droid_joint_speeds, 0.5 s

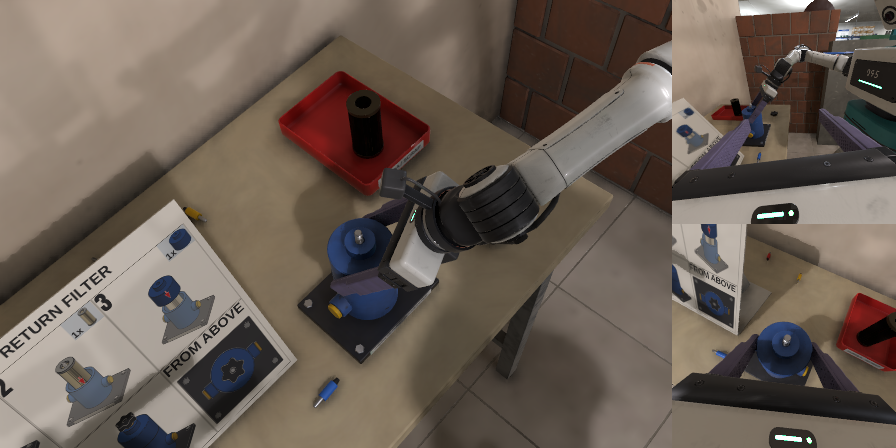R joints 107 41 -106 111 -117 62 68, 582 -130 976, 63 13 -77, 20 -98 0, 93. L joints 47 52 -20 91 -44 87 -51, 445 181 1128, -7 -98 -20, -99 5 11, 128. Torso joints 326. Camera 305 171 1695, 38 -38 -84, -81 -57 -12

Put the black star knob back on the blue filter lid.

[0.05, 0.03, 0.03, 0.05, 0.05, 0.05, -0.01, 0.13, 0.00, 0.00, 0.00, 0.00, 0.00, 0.00, 0.00, 0.00, 0.000]
